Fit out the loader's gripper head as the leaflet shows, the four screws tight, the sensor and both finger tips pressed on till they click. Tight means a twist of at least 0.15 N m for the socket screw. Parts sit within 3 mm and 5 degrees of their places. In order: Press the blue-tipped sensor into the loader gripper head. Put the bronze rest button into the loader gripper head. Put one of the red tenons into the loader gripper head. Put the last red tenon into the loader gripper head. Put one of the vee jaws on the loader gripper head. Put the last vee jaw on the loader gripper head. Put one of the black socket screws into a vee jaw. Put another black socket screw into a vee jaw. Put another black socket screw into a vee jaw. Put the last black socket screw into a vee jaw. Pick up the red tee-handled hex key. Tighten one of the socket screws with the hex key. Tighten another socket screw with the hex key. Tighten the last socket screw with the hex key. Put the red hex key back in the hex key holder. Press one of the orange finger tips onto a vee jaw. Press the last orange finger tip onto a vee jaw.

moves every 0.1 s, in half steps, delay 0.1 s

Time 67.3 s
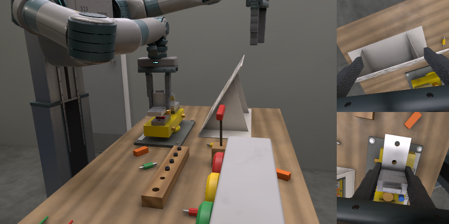C516 R491565492500600500403500526048e456501413 L583514520500600500453500411128e550458598

R510508560500504500500
R505510536
R500506517
hold
hold
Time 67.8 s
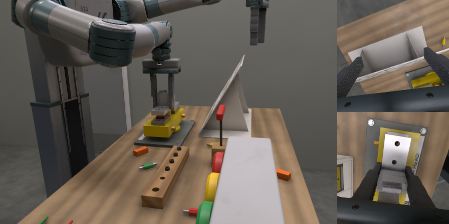C516 R493568502500600500404500528048e465505423 L583514520500600500453500411128e550458598

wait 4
R497494498
hold
hold
hold
R496494499
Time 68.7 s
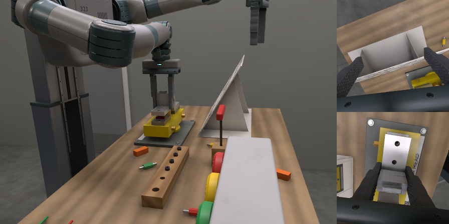C516 R493568502500600500404500528048e465505423 L583514520500600500453500411128e550458599

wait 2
R497500500
R497506500498502499500
R497510500
R497512500
R497514500
R497518500
